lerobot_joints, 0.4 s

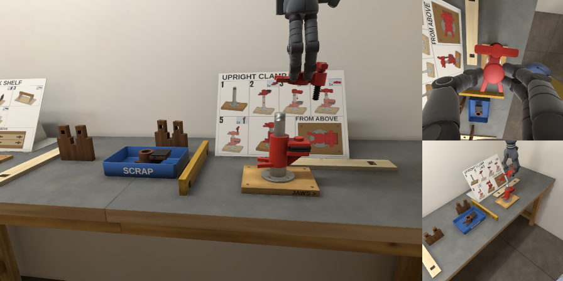R joints 118 24 -123 83 -74 26 -55, 898 -190 282, 2 -3 -100, -94 -34 -1, 35, tips 0 -29 176, 15 29 178, -15 28 177. Torso joints 748. Base. Camera 241 -303 311, 85 45 -29, 46 -89 -3
{"j1.pos": 118.4, "j2.pos": 24.0, "j3.pos": -122.9, "j4.pos": 82.7, "j5.pos": -73.7, "j6.pos": 25.6, "j7.pos": -55.0, "grip.pos": 23, "thumb_x.pos": 0.0, "thumb_y.pos": -29.0, "thumb_z.pos": 175.6, "index_x.pos": 15.2, "index_y.pos": 28.7, "index_z.pos": 177.8, "middle_x.pos": -15.2, "middle_y.pos": 28.3, "middle_z.pos": 177.4, "t1.pos": 748.2, "forward.pos": 0.0, "left.pos": 0.0, "turn_left.pos": 0.0}

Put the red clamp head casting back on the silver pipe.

{"j1.pos": 115.5, "j2.pos": 23.8, "j3.pos": -121.2, "j4.pos": 84.4, "j5.pos": -71.5, "j6.pos": 25.0, "j7.pos": -49.9, "grip.pos": 13, "thumb_x.pos": 0.0, "thumb_y.pos": -1.4, "thumb_z.pos": 164.1, "index_x.pos": 15.2, "index_y.pos": 3.9, "index_z.pos": 168.9, "middle_x.pos": -15.2, "middle_y.pos": 4.6, "middle_z.pos": 169.4, "t1.pos": 747.6, "forward.pos": 0.0, "left.pos": -0.1, "turn_left.pos": 0.0}
